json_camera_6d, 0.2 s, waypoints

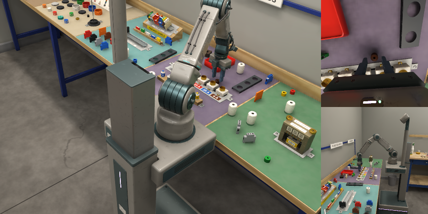R 298 -156 1716, -2 79 62, 61 50 -62, 42. Base. Camera 968, 3 -79 -62
{"arm": {"position": [0.298, -0.156, 1.716], "rotation": [0.794, -0.363, 0.488, 0.608, 0.502, -0.616], "gripper": 0.042}, "base": [0.000, 0.000, 0.000]}

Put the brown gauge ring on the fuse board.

{"arm": {"position": [0.299, -0.146, 1.724], "rotation": [0.794, -0.364, 0.487, 0.607, 0.503, -0.615], "gripper": 0.042}, "base": [0.000, 0.000, 0.000]}
